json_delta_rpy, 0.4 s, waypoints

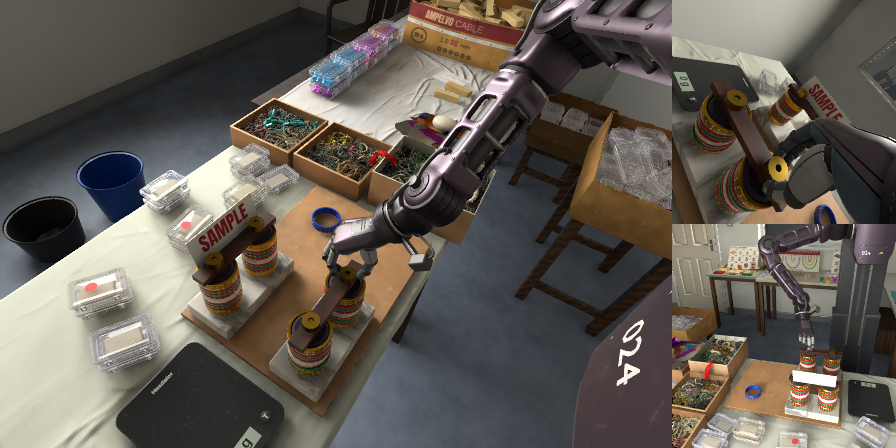R 342 -252 175, 0 0 -100, 95 32 -1, 25, tips 14 19 104, 21 57 106, 6 57 106, -9 36 47, -18 35 42. Base. Camera 222 108 693, 26 -63 -73, -89 -46 8

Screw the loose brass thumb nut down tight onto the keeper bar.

{"arm": {"position": {"x": -0.5, "y": 3.2, "z": 0.5}, "rotation": {"roll": 0.3, "pitch": -0.5, "yaw": 53.8}, "grip": 0.44, "thumb": {"thumb_x": -1.1, "thumb_y": -2.8, "thumb_z": 0.0}, "index": {"index_x": -1.1, "index_y": 7.5, "index_z": -1.5}, "middle": {"middle_x": 0.0, "middle_y": 6.3, "middle_z": -1.0}, "ring": {"ring_x": 0.1, "ring_y": -1.7, "ring_z": 6.5}, "little": {"little_x": 0.4, "little_y": -1.6, "little_z": 5.4}}, "base": {"forward": 0.2, "left": 0.1, "turn_left": 0.0}}
